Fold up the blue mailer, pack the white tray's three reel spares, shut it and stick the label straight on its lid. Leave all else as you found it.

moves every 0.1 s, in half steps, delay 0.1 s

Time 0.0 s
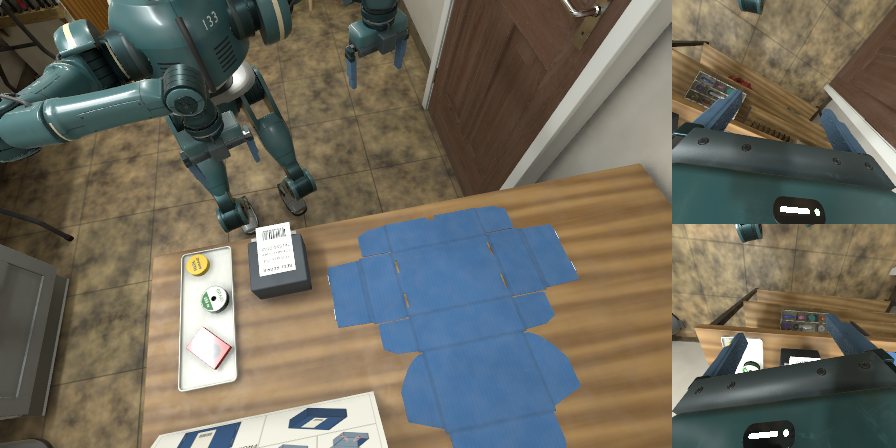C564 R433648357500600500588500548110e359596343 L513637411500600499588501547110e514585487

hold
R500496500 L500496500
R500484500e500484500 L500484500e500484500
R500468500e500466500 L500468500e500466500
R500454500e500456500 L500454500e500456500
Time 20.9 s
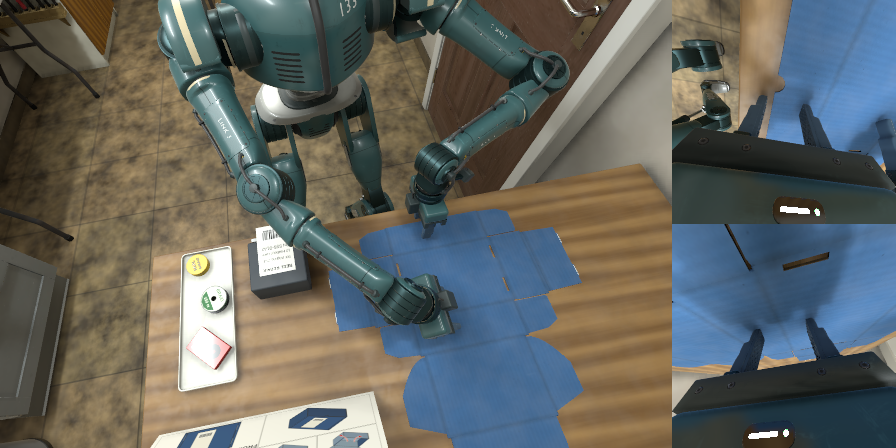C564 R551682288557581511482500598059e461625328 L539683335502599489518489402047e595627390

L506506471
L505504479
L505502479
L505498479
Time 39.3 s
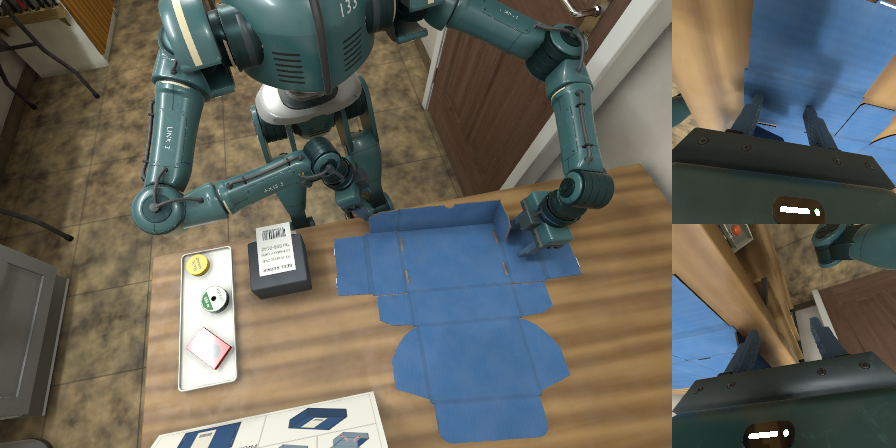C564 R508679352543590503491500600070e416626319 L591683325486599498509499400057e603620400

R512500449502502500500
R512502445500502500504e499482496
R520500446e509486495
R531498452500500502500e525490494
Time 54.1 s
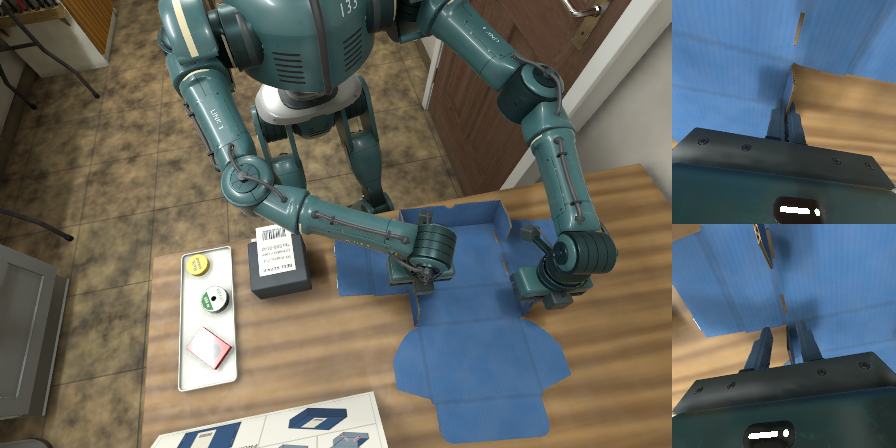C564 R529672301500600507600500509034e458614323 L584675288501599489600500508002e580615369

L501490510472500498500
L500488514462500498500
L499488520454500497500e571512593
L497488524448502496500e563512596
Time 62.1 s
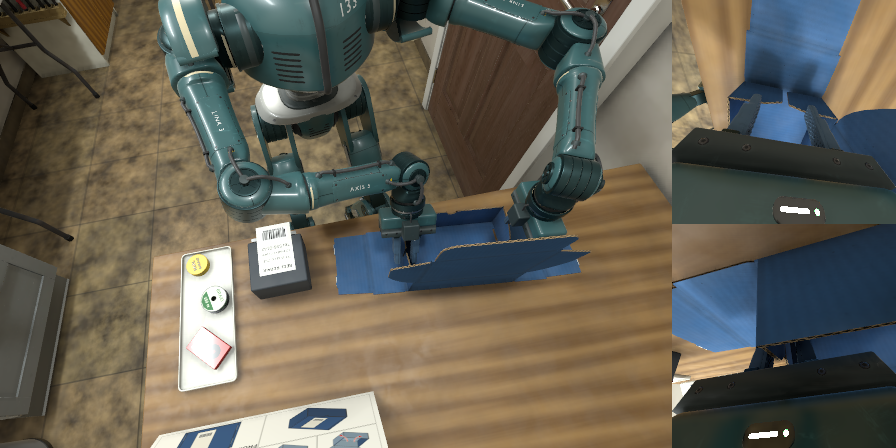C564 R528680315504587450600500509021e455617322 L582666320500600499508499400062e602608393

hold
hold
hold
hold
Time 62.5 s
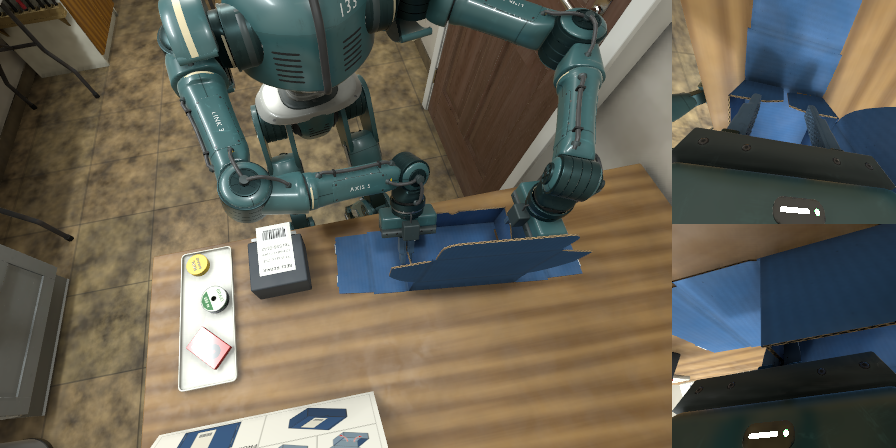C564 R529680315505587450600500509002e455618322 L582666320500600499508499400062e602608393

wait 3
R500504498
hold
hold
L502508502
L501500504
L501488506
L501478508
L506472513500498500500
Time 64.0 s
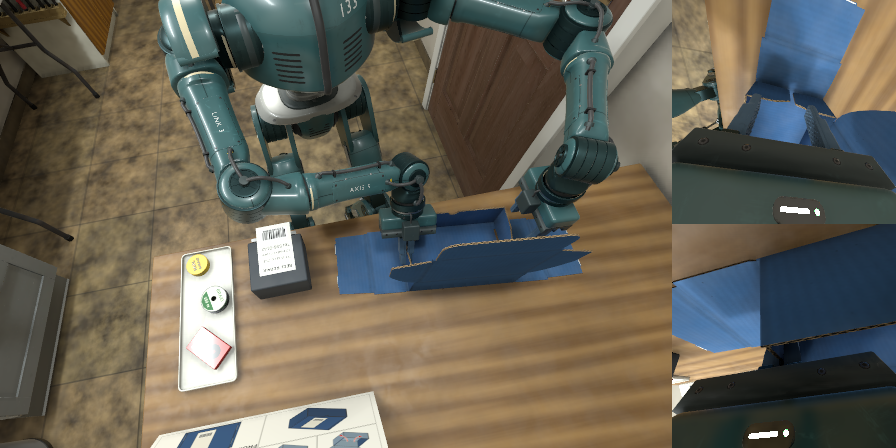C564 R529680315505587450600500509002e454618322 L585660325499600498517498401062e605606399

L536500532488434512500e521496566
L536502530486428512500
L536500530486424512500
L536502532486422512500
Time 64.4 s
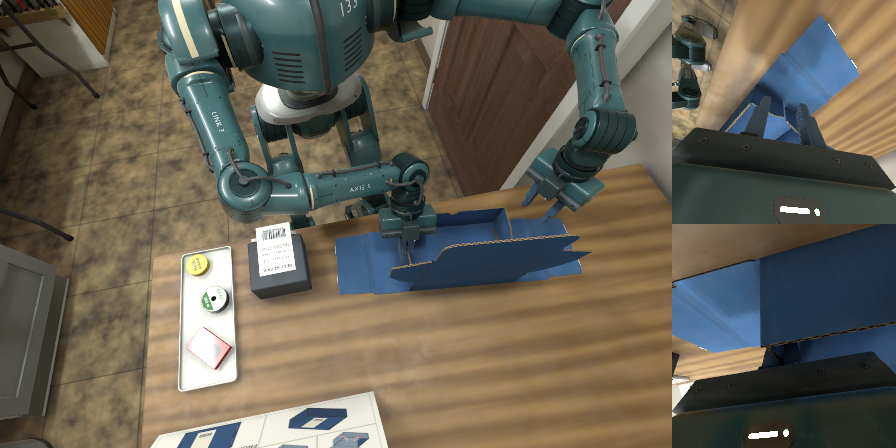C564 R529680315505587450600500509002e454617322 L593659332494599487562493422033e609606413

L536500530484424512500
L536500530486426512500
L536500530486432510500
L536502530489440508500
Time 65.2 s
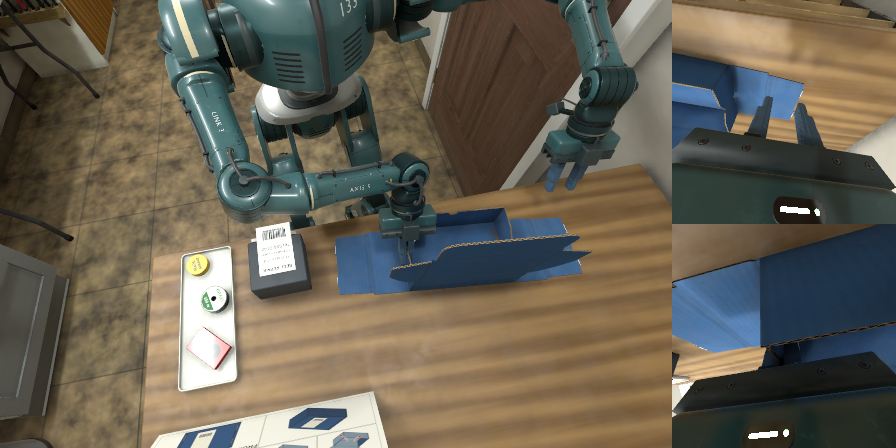C564 R529680315505587450600499509002e454617322 L610659346503594466600500507032e610604439

L521568505470502498500
L512572502462500496500
L504562501458500498500
L500546500458502498500
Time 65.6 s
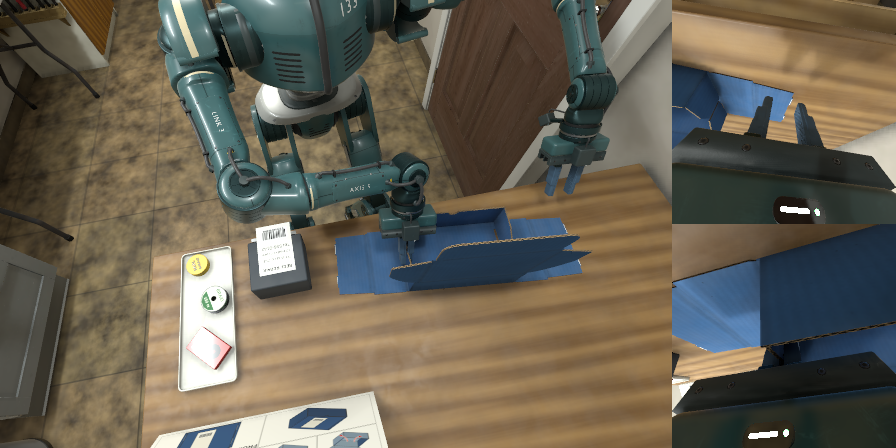C564 R529680315505587450600499509002e454617322 L614670347504586448600500508032e608603448

L498528500464502497500
L496514501478502499500
hold
L500502500
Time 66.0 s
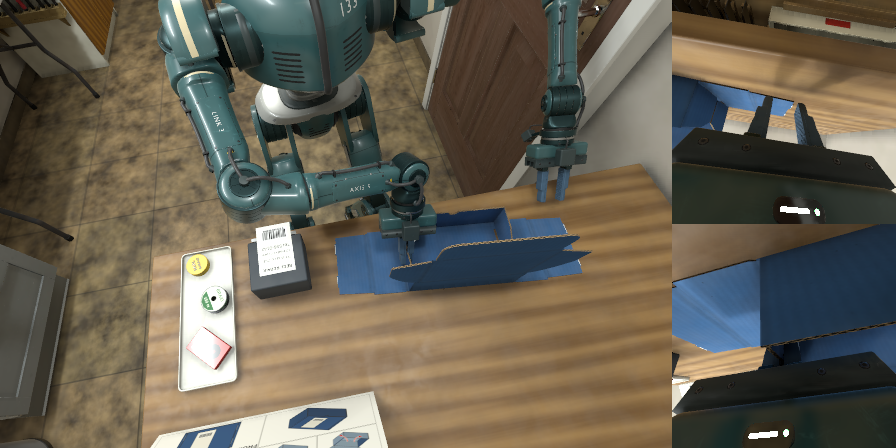C564 R529680315505587450600499509002e454617322 L614677348505570429600500507032e607602452

hold
R498504500500500500500
R498504498501500494500 L500502500498500500500
R498504500500500486500 L502502502496500499500
R496504499501500478500 L502500502496498499500
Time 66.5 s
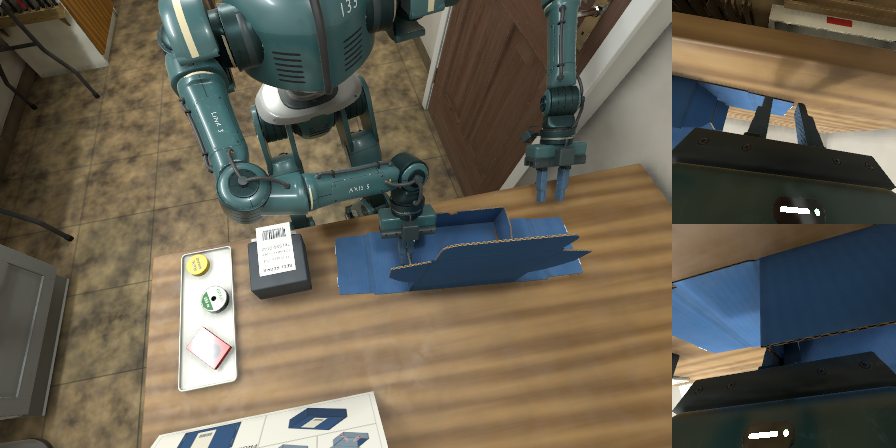C564 R529680315506587450600498509002e453618322 L614678348505569428600500507032e607602452

R496504499502500474500 L502502498496498499500
R496504499502500474500e459510490 L503502478490500499500
R496506499501500478500 L504502456486500498500
R498506500500500486500 L505502440490500499500
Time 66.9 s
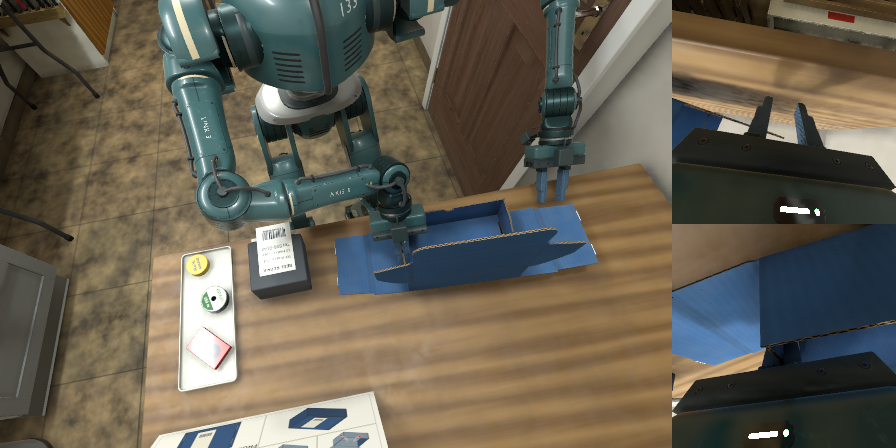C564 R528680315522585452598480508002e445620319 L615678346506565424600500508032e608602451

R498506500499500492500 L504500434
L505498438
L505496452500500500514
R502506500499500510500 L504486470502500500500e505494477
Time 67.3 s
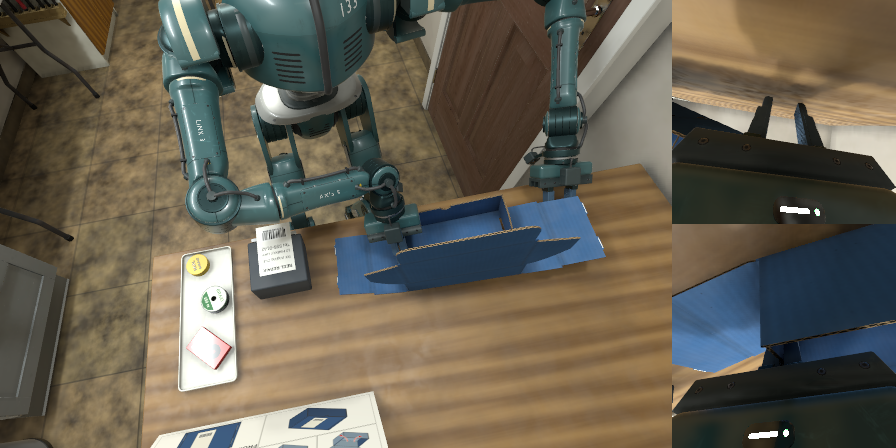C564 R527680315528583452596473508002e441621319 L616678332506562422600500508032e610608442

R502504500497498518500 L502470486504500501527
R504504501498498524500 L492454489510500499500
R504504501498500526500 L478446487516500500500
R504504501498500526500 L460438480522500503500
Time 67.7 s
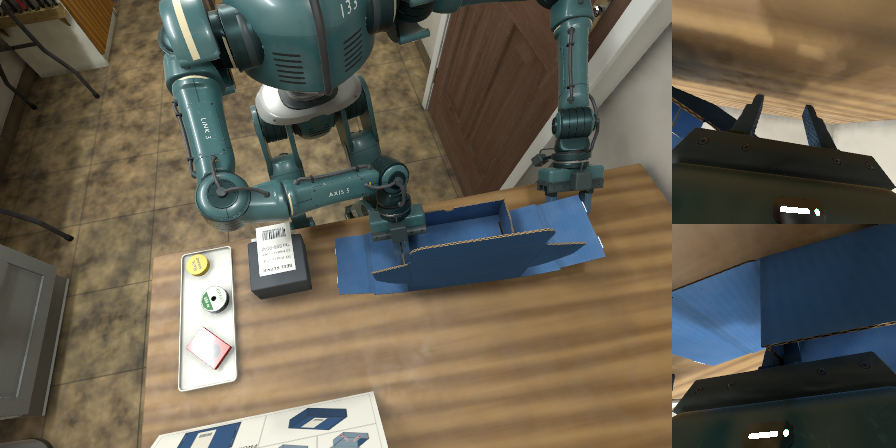C564 R528680315518585451598484508002e447619320 L616672328506565424600500508060e610606439

R502506502498498524500e541486512 L445440474526498504500
R500510502500498516500 L442452465526500502500
R500514502 L448464458526500502500
R498516502 L456478455526498502500
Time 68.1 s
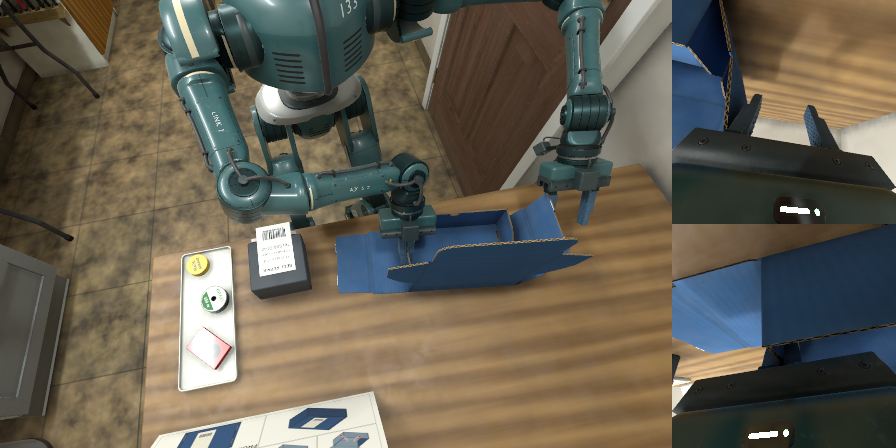C564 R529680315505586450600499507002e455617322 L605659323505577437600500507060e611604431

L464486456522498501500
L463488466514500500500
L457486477
L451494487
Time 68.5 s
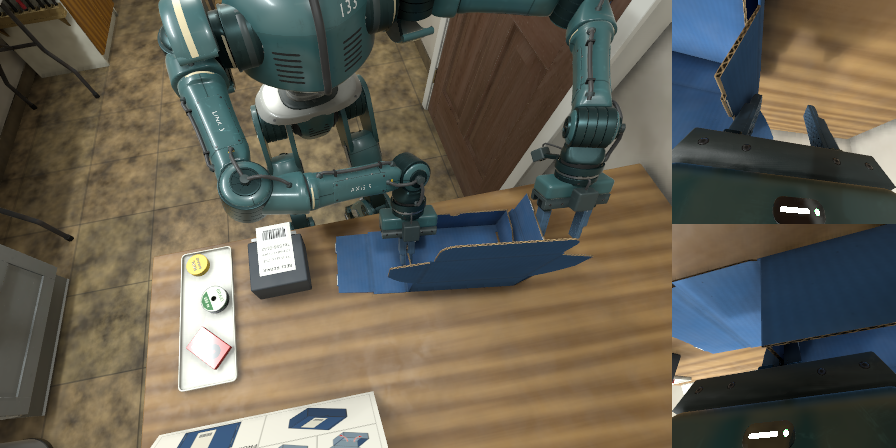C564 R529680315504586450600499507002e455617322 L596655314504587450600500508060e610603415

L451506493
L456522494
L460534494
L470540498
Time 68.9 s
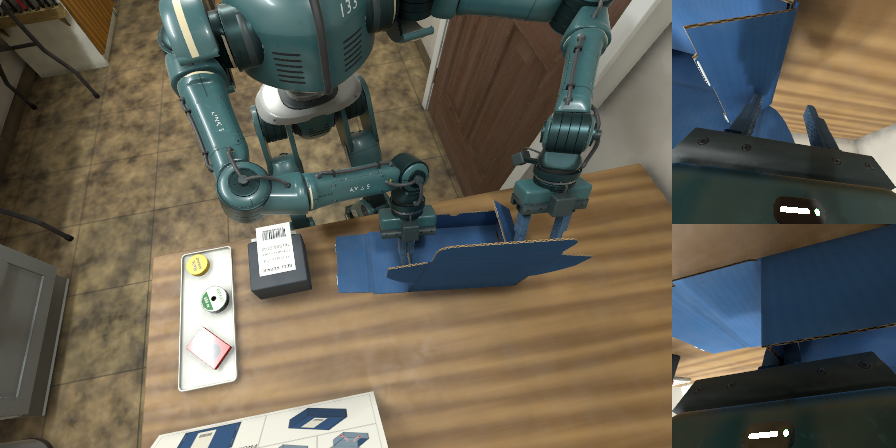C564 R529680315505586450600498507002e454617322 L586656312505587450600499508059e609603410

L478544499500502502504
L485544494496502501500
L491544491492500501489e498514498
L499544494490500499500e500510502
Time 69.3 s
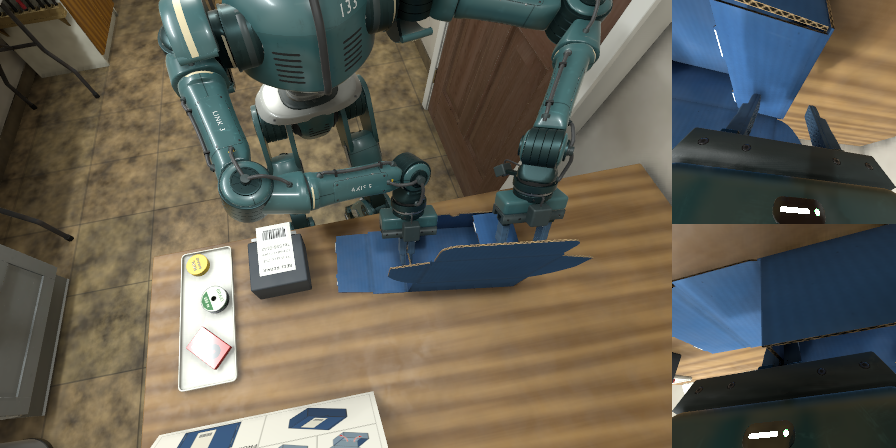C564 R529680315504587450600500507002e455617322 L581664311504586449600500507063e608607408

L504540499488500498479e501518510
L508538501488500498500e502518514
L512536502488500498487
L512528502488500498500
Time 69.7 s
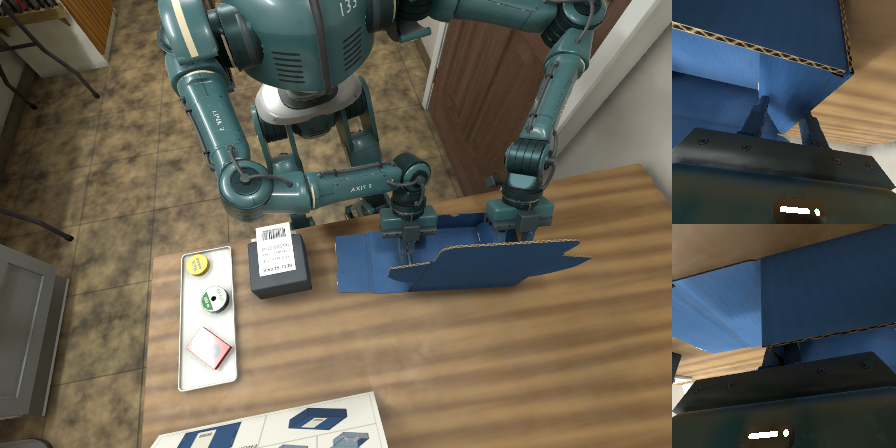C564 R529680315504587450600500507002e455617322 L581672311504581441600500508042e608610409

L514520502490500499488
L514508500
L520504501500498498490
L520502501503496496490
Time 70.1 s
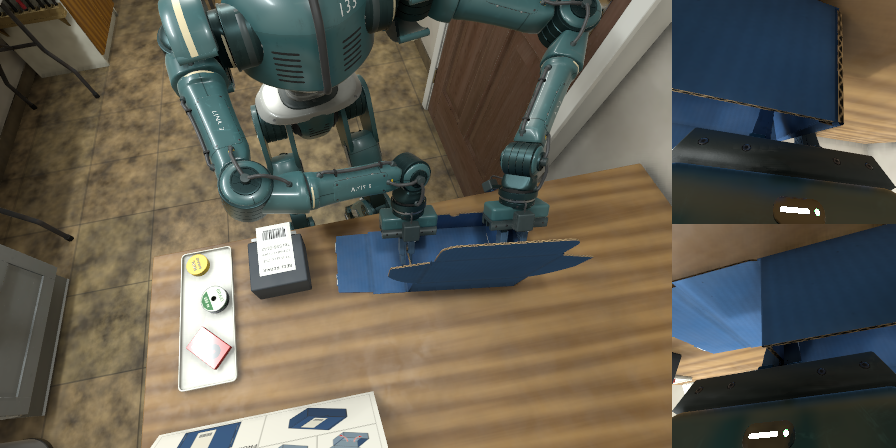C564 R529680315504587450600500507002e455617322 L581675311503576435600502506024e608612412

L518500501503496494490
L516498498503496494491
L512496498503496494493
L510498497501496494494
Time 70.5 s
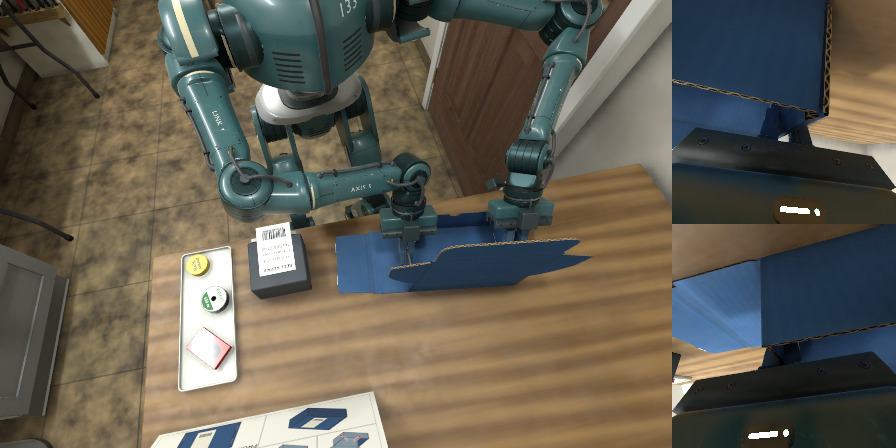C564 R529680315504586450600500507002e455617322 L583675311502576435600503506012e609611414

L508498497501496496495
hold
hold
L507506497501496494507
L505512497
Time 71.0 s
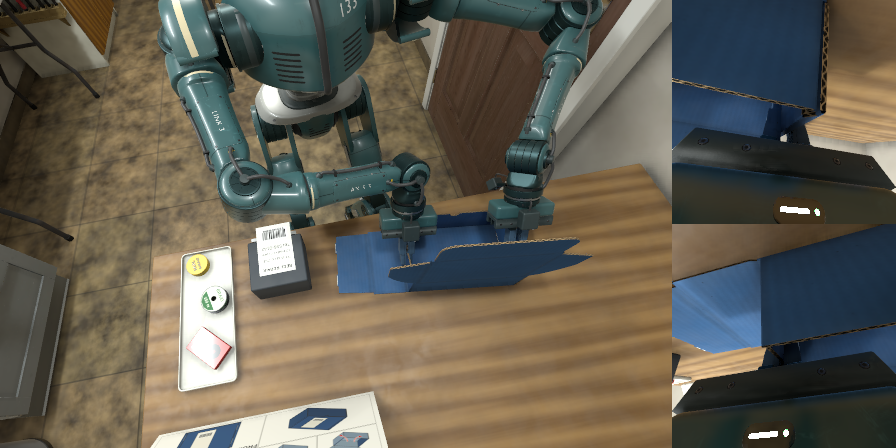C564 R529680315504586450600499507002e455617322 L583674311503576436600501506009e609611413

L503518496501498492500
L503528496502498488500
L502534498501496490507
L502540498503496490507
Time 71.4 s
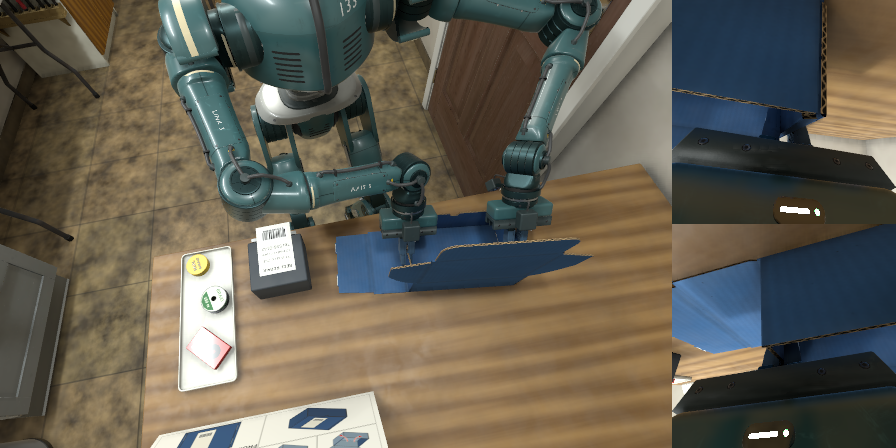C564 R529680315504587450600500507002e455617322 L583675311506576435600497506011e608612413

L502540500503496492507
L502536500
L502536500
L502534500503496492510
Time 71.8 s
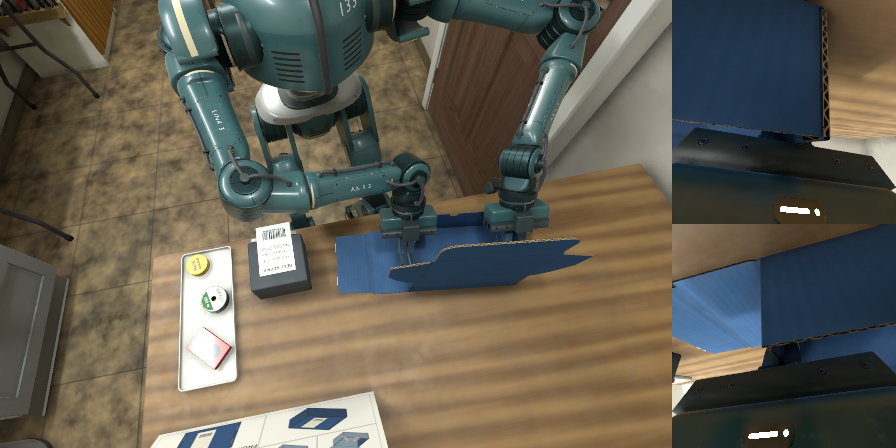C564 R529680315504586450600500507002e455617322 L583677311507576435600496506012e608613412

L506534501502496488506
L508530499498496486500
L506530499498496484500
L504530499498496486500
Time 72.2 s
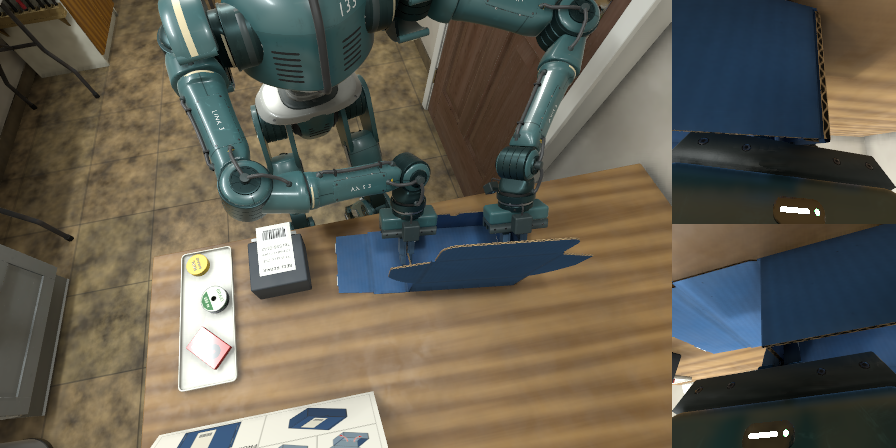C564 R529680315504586450600500507002e455617322 L584678311512577437599490506019e608613411

L504530499497496490500
hold
hold
hold
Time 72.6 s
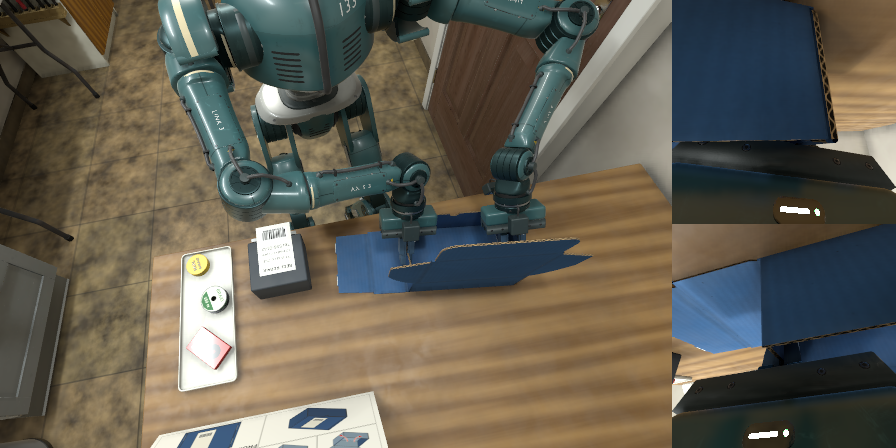C564 R529680315504586450600500507002e455617322 L584678311516576437599484505019e607614409

hold
R500516502500496502526 L500512500496496516500
R500512502 L496496499495494532491
R499490504 L500494498495496523482
R501456510 L502494498
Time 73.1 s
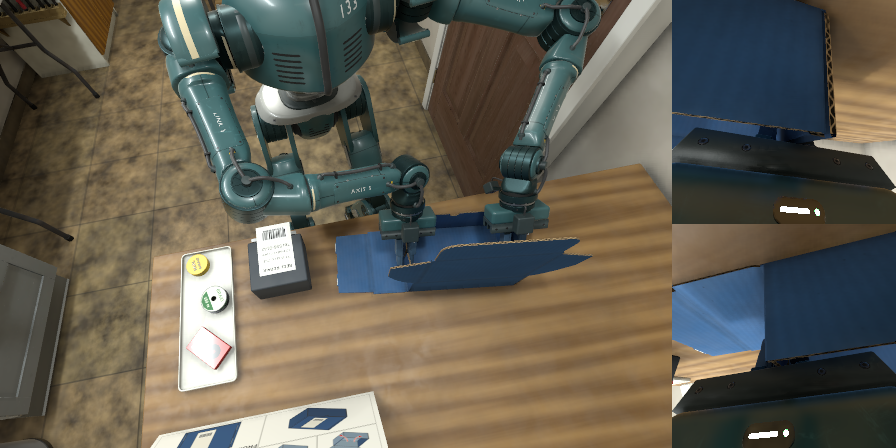C564 R528681315504587450600501508018e455618322 L583677311506578438600499507011e608613411

R500432516
R499418520504498501504
R489412523508494501500e486454488
R472420526512490502500e470452483
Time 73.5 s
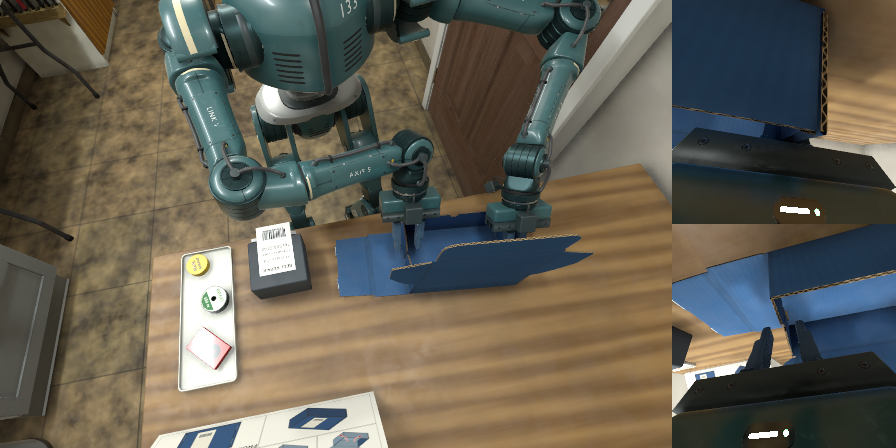C564 R528665319505587452599500510032e454612321 L583677311504577436600500507009e608613413

R442454524514488502500 L502500502498494498500
R416488522514486502500 L503500505498488498500
R402508520514488502500 L503500507500484500500
R400512520512490502500 L503500507500482500500e499500496
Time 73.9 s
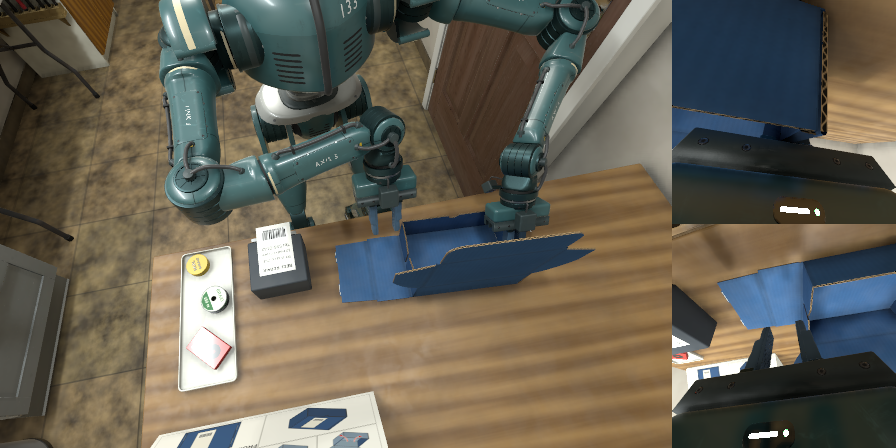C564 R513657324508592461598500520032e442606316 L584677312508577436599500513009e608613413

R402514520510492503500 L503502508498484498500
R411520517504496503500 L501500506498486498500
R438546509488498498500
R466572499473500494500
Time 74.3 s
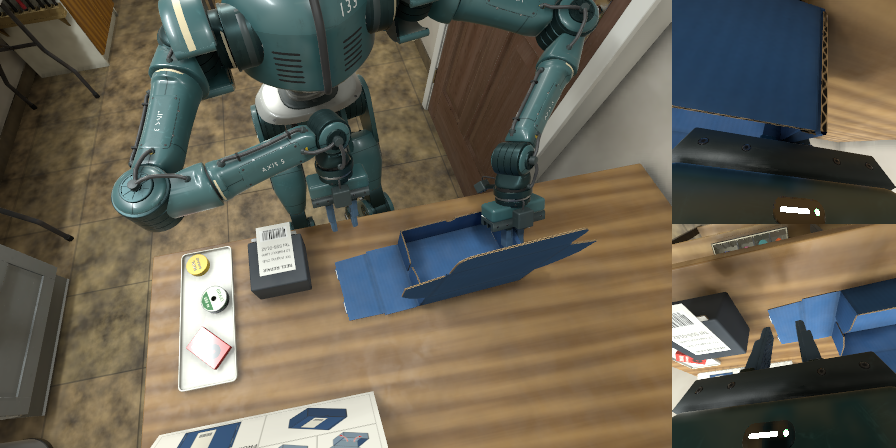C564 R493660327510593464597500525032e421608315 L584677313516576437597500525009e608614413

R484574498463500492500e509540505 L502502500
R494562499459500492500
R500544502461500490500
R502528502465500491500
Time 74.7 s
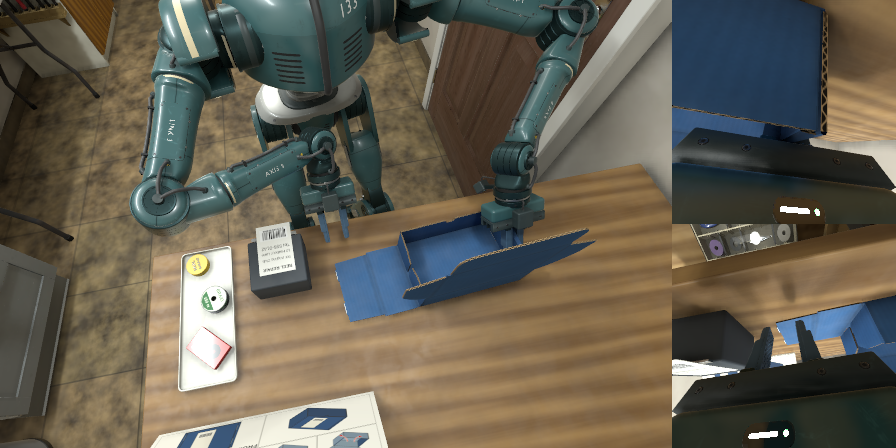C564 R490675327515578440597500525032e421617316 L584677313516577438597500525009e608614413

R500514500479500495500
R500504500
hold
hold
hold
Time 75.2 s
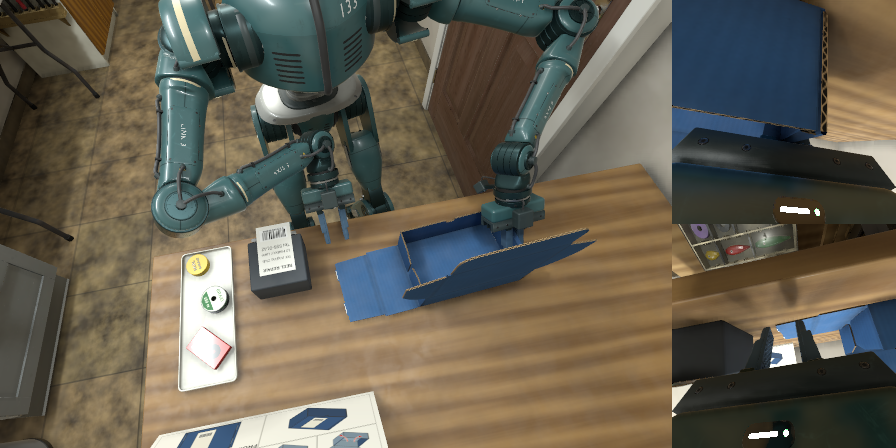C564 R490678327518569430597500525032e425622317 L584677313516577438597500525009e608614413

hold
hold
R500498500
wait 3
R501502496498500500500 L502500500499500506500
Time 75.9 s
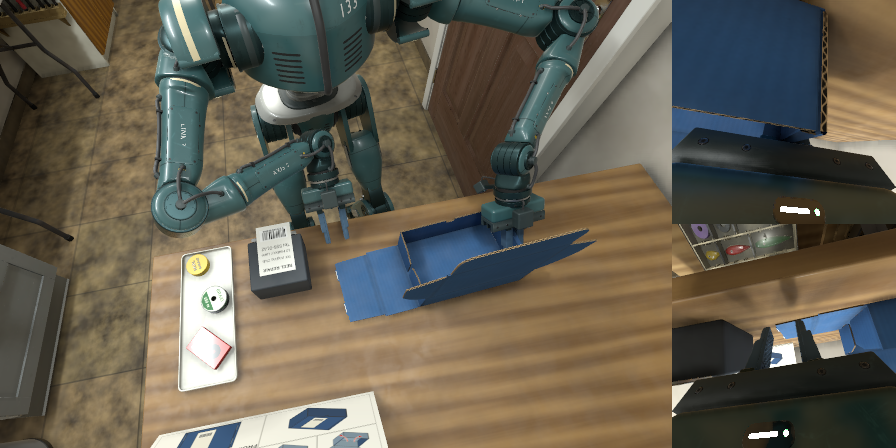C564 R490677327518569430597500525032e425622317 L584677313516577438597500525009e608614413

R501502492496498499500 L504500501496500516500
R501502492496498499500 L506500503495500521500
R504500488494500499500 L506500503494500525500
R508502473490500499500e504494499 L506500501492500525500
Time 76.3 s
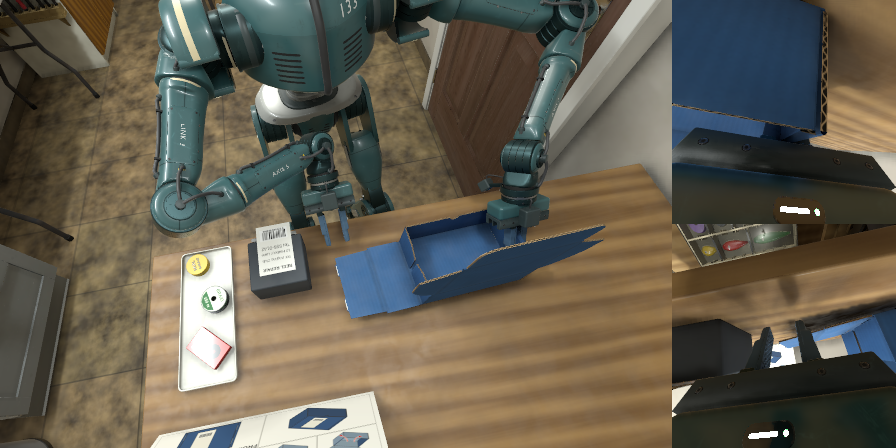C564 R491678326519567428597500525032e425621317 L585677314506576436596513524009e609613415

R511502455486500496500e501486496 L506500501493500521500
R513502441490500497500e491480495 L504500501496500514500
R516500436 L502500500497500508500
R514500443
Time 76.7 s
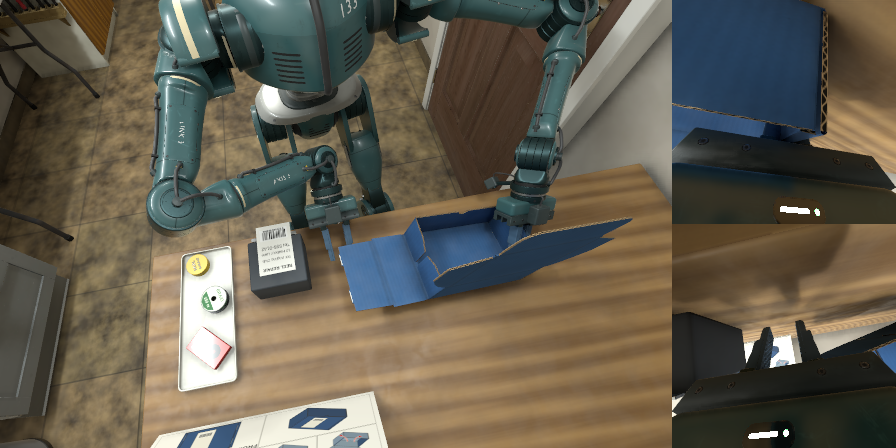C564 R493678315520561424597500525032e424619316 L586677314496574433593527524009e609613419

R511498455500500500513 L500502500500500500500
R506484471502500500500 L498502500501500490500
R506470487504500501522 L494500499505500482500
R513454494510500501500e499464494 L494500499505500477500
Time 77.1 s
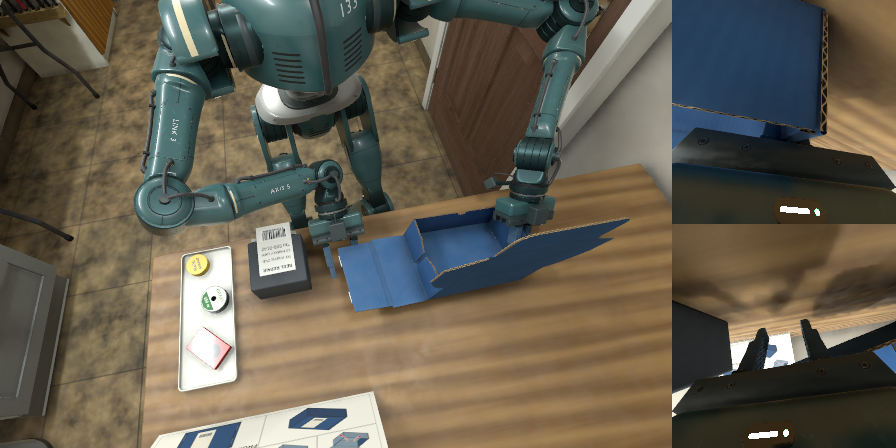C564 R496676306520562424597500525050e422616316 L586677314500575434594522524009e609613419

R525442494516500502500e509452493 L492500497504502474500
R545438495521500505500 L492500497504504472500
R560442493525500506500 L494500499505504477500
R567452488527500506500 L496506499502504486500
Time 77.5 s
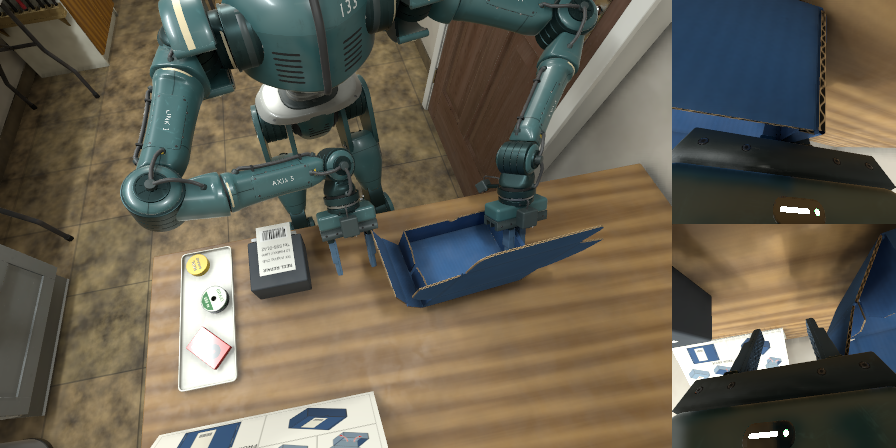C564 R503664305518572433597500526059e424607315 L585677313513577437597504526009e608614414

R563464481527502506500 L498510500
R554476474525500506500
R548486473521500505500 L502510500
R547486483512500502500
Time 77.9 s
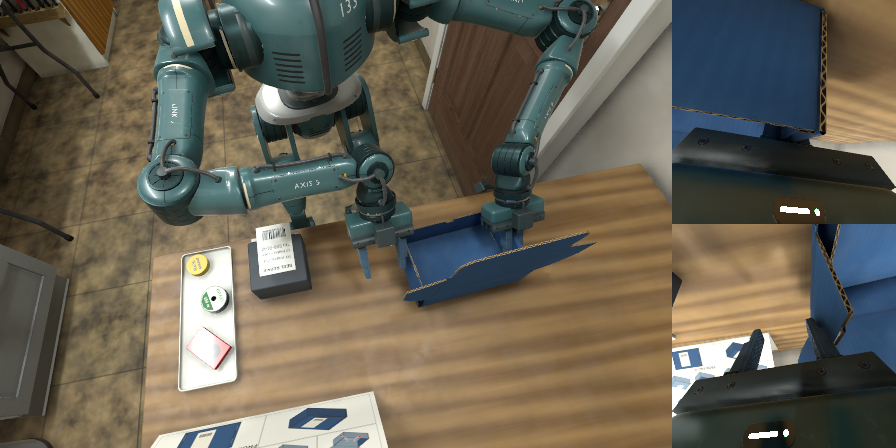C564 R516657301513585449597500525059e433603315 L584677313515577439597500525009e608614412

R550486493
R550494503e549490509 L502508502496500497500
R549506509e549496511 Le500498500
R545518511
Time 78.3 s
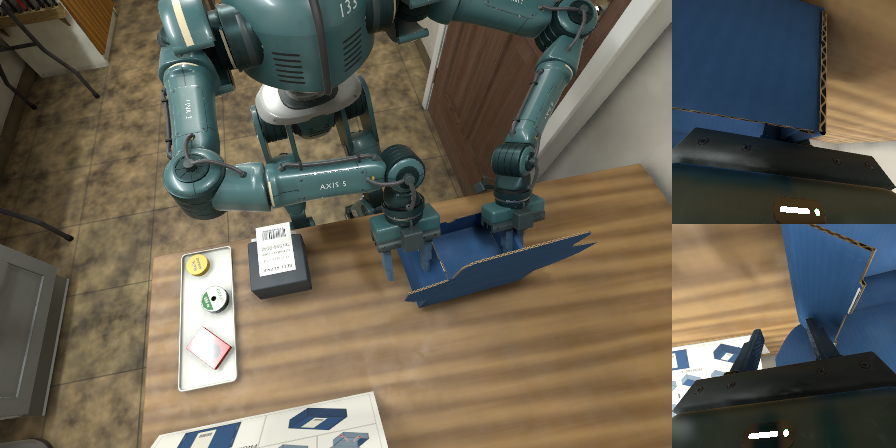C564 R526655300512587452597500525059e443601317 L584677313516577438597501525009e608615412

R539534510
R527540508
R519540505498500500504 L500510500
R514542500496500499500
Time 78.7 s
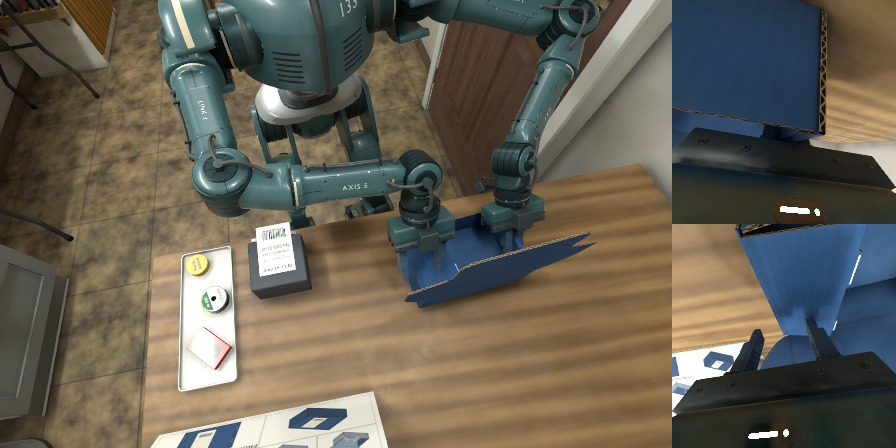C564 R534662302513586451597500525059e451605319 L584677313516577439597500525009e608614412

R511542496494498499492
R503540494490498497500
R497538495486500496480
R493536495486502498500
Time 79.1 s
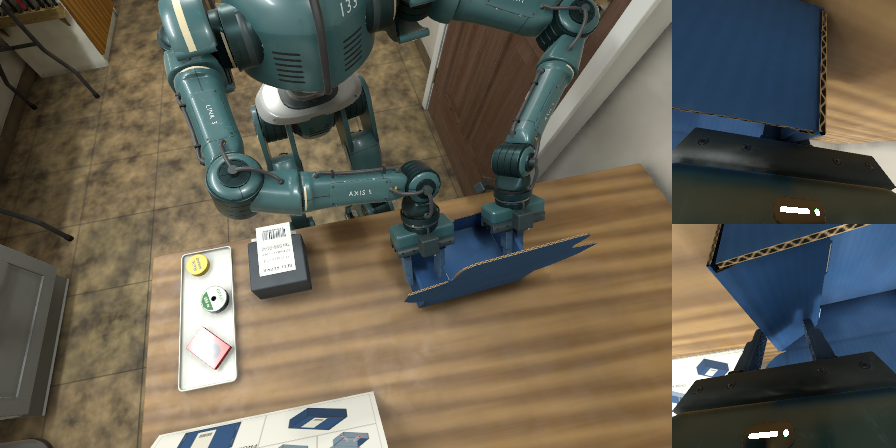C564 R536670302515583446597499526048e454610320 L584678313516578439597500525009e608614412

R491534495488502498488e502514502
R488526496490500499500e498508500
R488518496490500499488e496508499
R488508496e490500497
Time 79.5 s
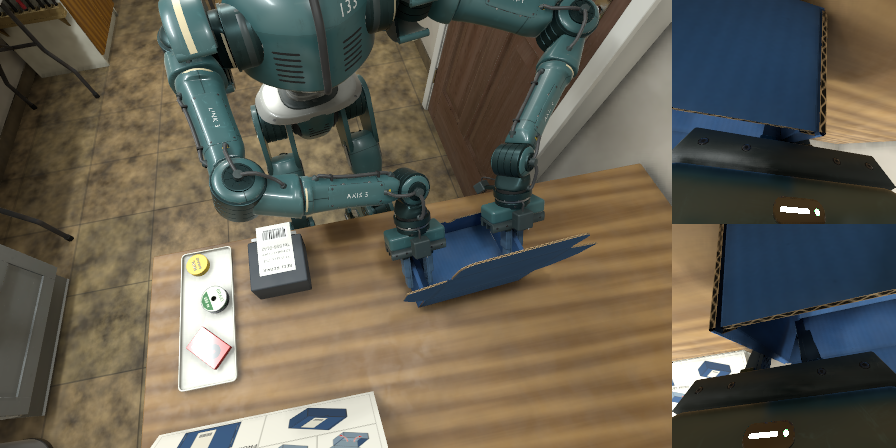C564 R534676301516577439597500526027e453613321 L584678313516578439597500525009e608614412

R488500496500500502475
R489498494
R493496495
R498496498
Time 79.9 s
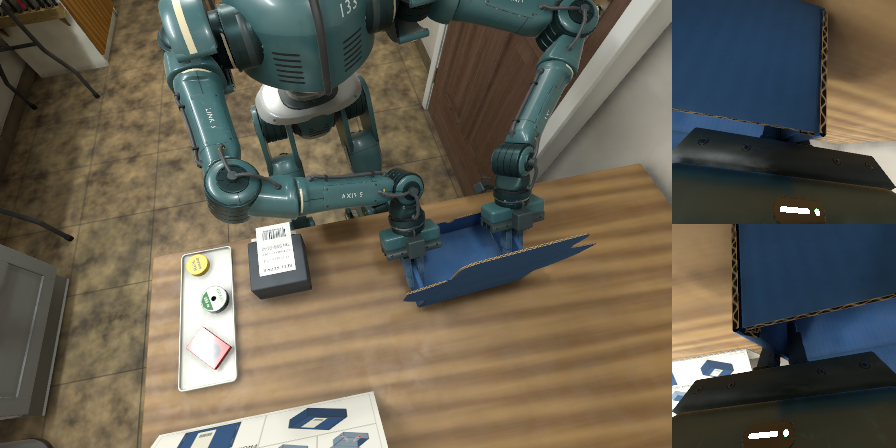C564 R532675300517577438597499526009e451612320 L584678313516577439597500525009e608614412

R498492498
hold
hold
R500498498500500500500
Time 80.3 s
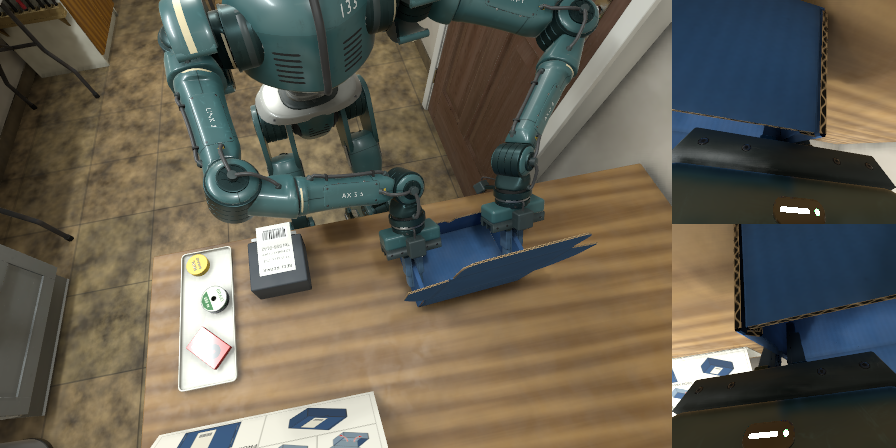C564 R532675300516577438597500526008e451612320 L584677313515577438597501525009e608614412

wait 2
R500498498500500500507 L502504500498500498507
R498498498 L500502500
R487500494 L490500499
R475500492 L478502497498498498500
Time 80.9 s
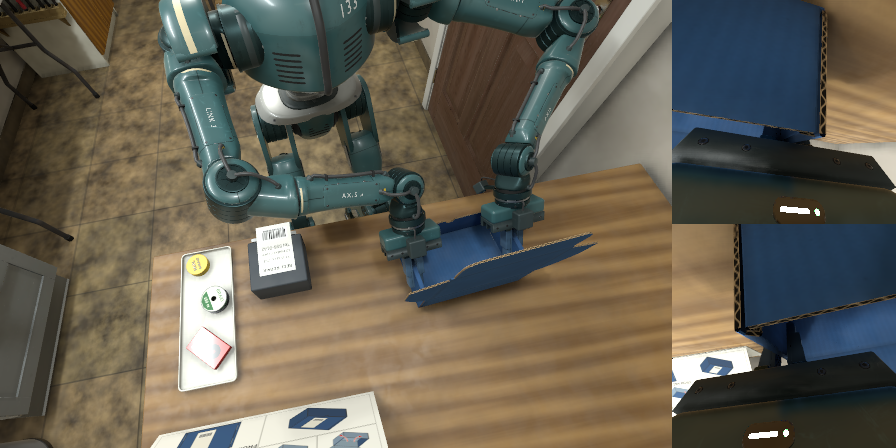C564 R532674300517576438597500526009e451612320 L584677313515577438597501525009e608614412

R465500489500498500500 L466502495
R460500486502496500500 L460502494498496498500
R454500483502496500500 L454502493498496498500
R452500485502496500500e451488489 L455502491498496498500
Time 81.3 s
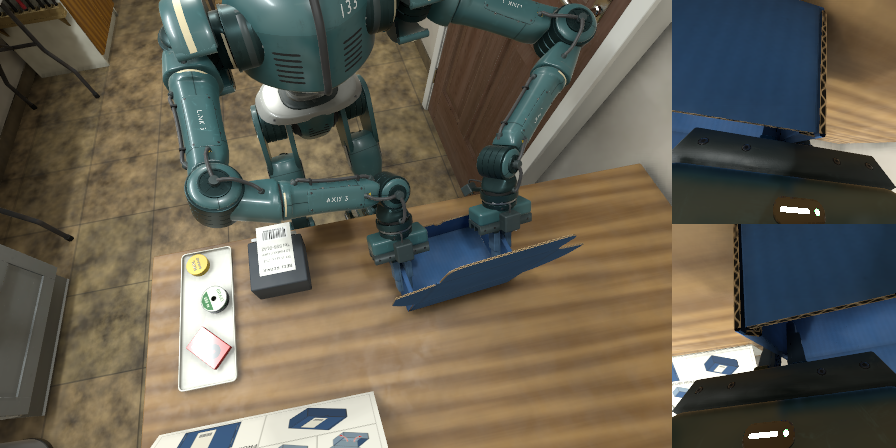C564 R525674298518576438596500528009e443611317 L577677312517577438596501527010e606616408

R454500485 L455502491498496498500
R458500486502498500500 L459502492
R463500489502498500500 L465502493498498498500e486504470
R473502490500498500500 L474502496498498498500
